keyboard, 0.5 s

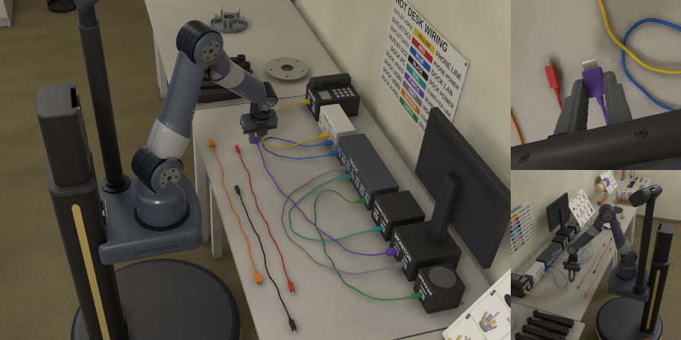R 27 1227 1598, -9 95 30, 95 0 32, 19. Base. Camera 1280, 1 65 76, 100 -2 0

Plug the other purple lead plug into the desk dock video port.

> d82 r20 s61 e27 x19
